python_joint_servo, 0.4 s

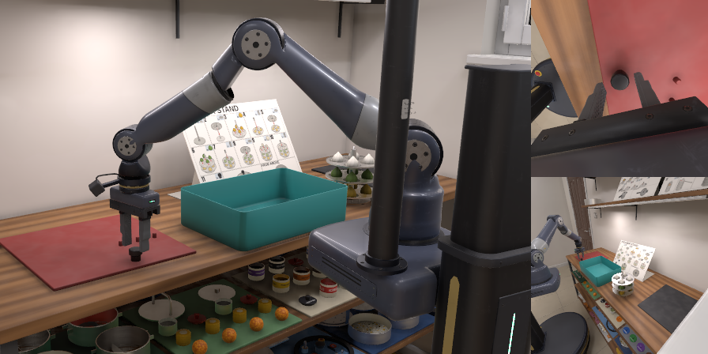R joints -54 62 62 1 56 -60, 394 464 49, -1 0 -100, 91 40 0, 46. Torso joints 533. Base. Camera -854 835 543, 85 -47 -26, -48 -88 3
arm.servo_j([-0.942, 1.085, 1.077, 0.010, 0.978, -1.051])
arm.gripper.move(0.046)
torso.move(0.533)
base.move(0.000, 0.000, 0.000)

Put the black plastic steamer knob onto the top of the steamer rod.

arm.servo_j([-0.944, 1.117, 1.071, 0.000, 0.951, -1.043])
